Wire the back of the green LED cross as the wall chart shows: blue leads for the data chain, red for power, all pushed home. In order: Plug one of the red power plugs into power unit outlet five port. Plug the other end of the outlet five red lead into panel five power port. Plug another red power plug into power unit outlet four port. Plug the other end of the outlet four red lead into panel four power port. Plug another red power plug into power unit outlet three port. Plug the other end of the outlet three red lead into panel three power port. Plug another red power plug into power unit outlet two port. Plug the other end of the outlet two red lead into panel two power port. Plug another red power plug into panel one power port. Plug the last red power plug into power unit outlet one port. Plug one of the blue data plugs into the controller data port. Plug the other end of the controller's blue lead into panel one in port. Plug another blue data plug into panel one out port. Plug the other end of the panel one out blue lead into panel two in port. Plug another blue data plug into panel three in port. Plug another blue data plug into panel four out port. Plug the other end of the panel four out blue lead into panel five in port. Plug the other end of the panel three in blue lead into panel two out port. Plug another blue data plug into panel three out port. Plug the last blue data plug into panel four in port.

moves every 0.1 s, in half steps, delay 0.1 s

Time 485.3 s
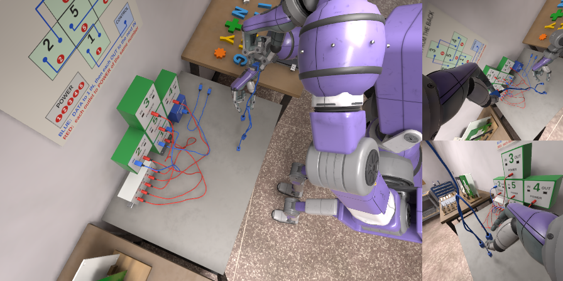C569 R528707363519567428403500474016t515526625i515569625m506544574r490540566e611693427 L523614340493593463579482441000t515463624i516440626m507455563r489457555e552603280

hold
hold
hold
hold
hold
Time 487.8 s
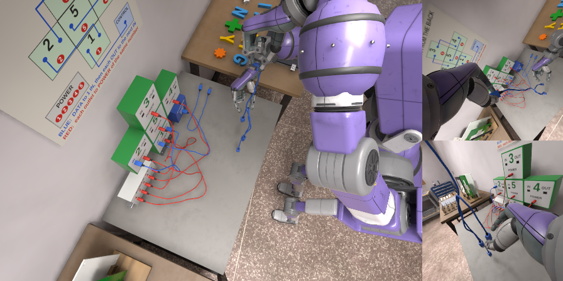C569 R528707363519567428403500474016t515526625i515569625m506544574r490540566e611693427 L523614340493593463579482441000t515463624i516441625m507455563r489457555e552603280

hold
hold
hold
hold
hold
hold
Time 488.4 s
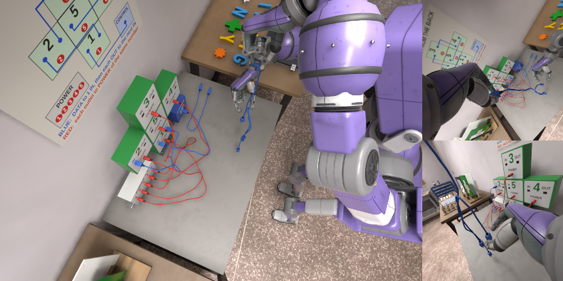C569 R528707363519567428403500474016t515526625i515569625m506544574r490540566e611693427 L523614340493593463579482441000t515463624i516440625m507455563r489457555e552603280

hold
hold
hold
hold
R496508493500504500500
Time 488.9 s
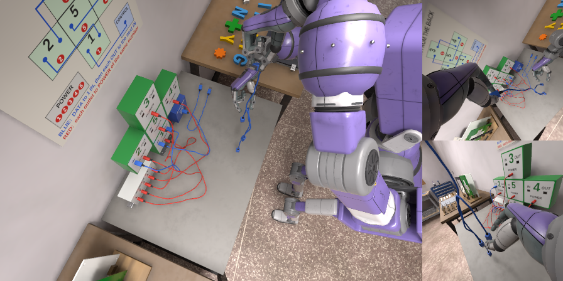C569 R528707363519567428403500474016t515526625i515569625m506544574r490540566e611693427 L523614340493593463579482441001t515463624i516440625m507455563r489457555e552603280

R491518487502506500500
R489526484502506500500
R487526486502506500500
R493522485500506500500
R499516484
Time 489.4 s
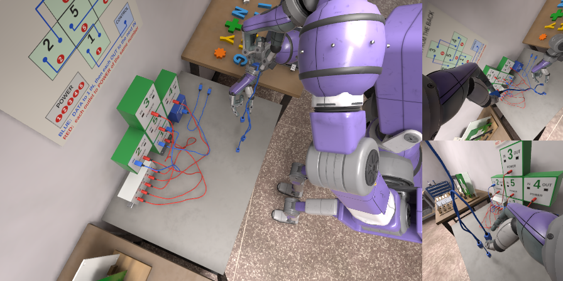C569 R526712360516568428402500478016t515526625i515569625m506544574r490540566e610695426 L523614340493593463579482441001t514464624i516440625m507455563r489457555e552603280

R503514485
R502512487
hold
R502502498
hold
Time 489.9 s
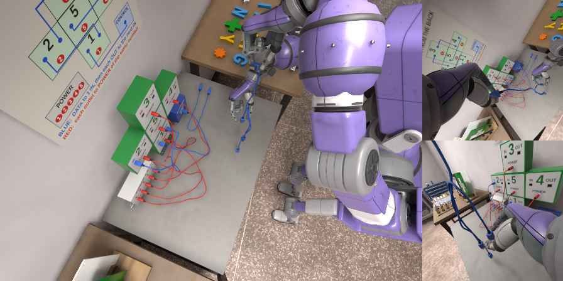C569 R526715356515568428402500480016t515526625i515569625m506544574r490540566e610697425 L523614340493593463579482441001t514464624i516440625m507455563r489457555e552603280

hold
hold
Rt500501500i500501500
Rt500506500i500496500 Lt502489496i502511496
hold
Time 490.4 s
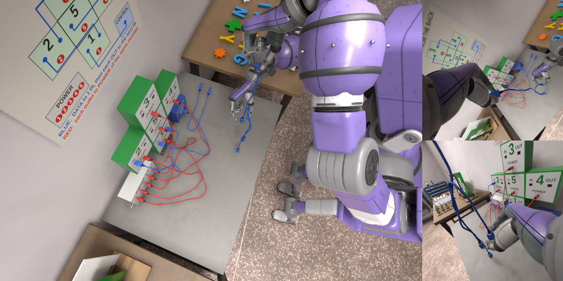C569 R526715356515568428402500480015t515526625i515569625m506544574r490540566e611697425 L523614340493593463579482441001t514464624i515440625m507455563r489457555e552603280

Rt500505500 Lt501488496
Rt500505500i500496500
Rt500505500i500496500
Rt500505500i500496500
Rt500505500i501496500
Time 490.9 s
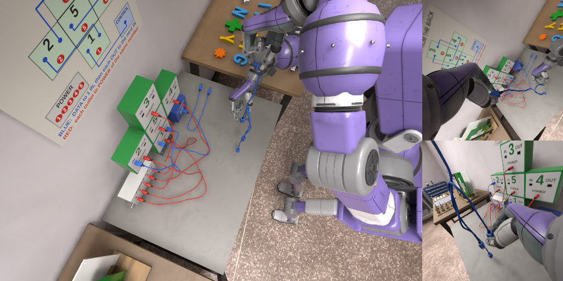C569 R526715356515568428402500480005t515534625i515564626m506544574r490540566e611697425 L523614340493593463579482441001t514464624i516440625m507455563r489457555e552603280

Rt500505498i501495498
Rt501514495i502485495m500500497r500500498
Rt503523490i504477490r500500497
Rt503525489i504476490m500500497
Ri504476490m500500497r500500497
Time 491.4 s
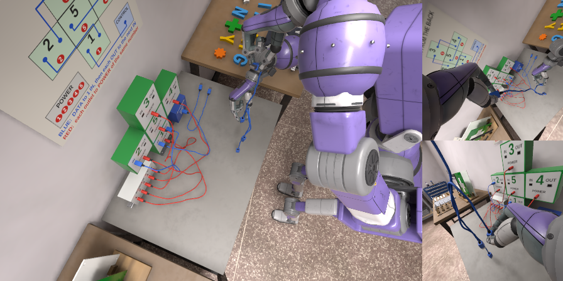C569 R526715356515568428402500480001t515537624i516561625m506544572r490540564e611697425 L523614340493593463579482441000t514463624i516441625m507455563r489457555e552603280

R500502500i503475490m500500497r500500497
Rm500500497
Rt503523490m500500497r500500497
Lt503490497i501510497
Rt509522491i498475489m500500497r500501497
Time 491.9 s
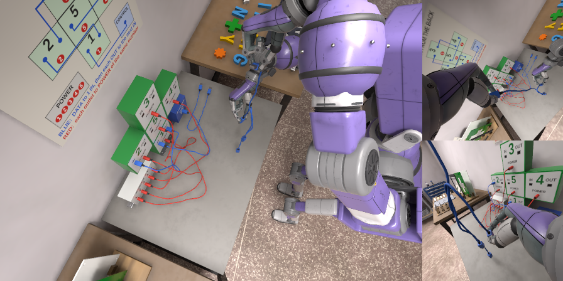C569 R526715356515568428402500480000t512539623i522561626m506544568r490540560e611697425 L523614340493593463579482441000t514463624i516441625m507455563r489457555e552603280

hold
Rt512522490m500500497r500501498
Ri504476490m500501498r500501499
Rt505524489m500501498r500501499
Rt500524490r500501499
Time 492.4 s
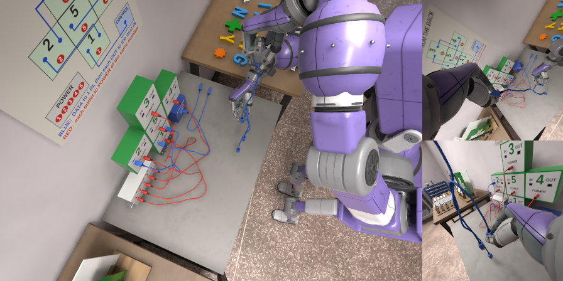C569 R526715356515568428402500480000t520538624i516561626m506544564r490542557e611697425 L523614340493593463579482441000t515463624i516440625m507455563r489457555e552603280

hold
Rt500523490i501475488r500501499
hold
hold
Ri505476490
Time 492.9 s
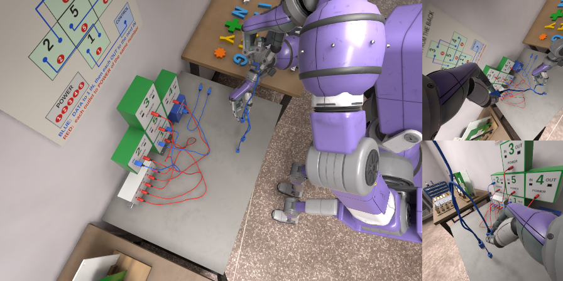C569 R526715356515568428402500480001t517537624i515561625m506545563r490543555e611697425 L523614340493593463579482441000t515463624i516440625m507455563r489457555e552603280

hold
hold
hold
hold
hold
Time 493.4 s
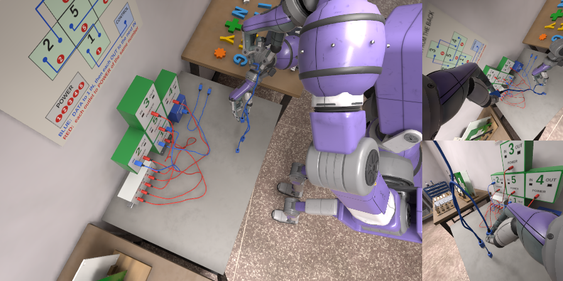C569 R526715356515568428402500480001t518537624i515561625m506545563r490543555e611697425 L523614340493593463579482441000t515463624i516440625m507455563r489457555e552603280

hold
Lt500489496
hold
Rt501524490
hold
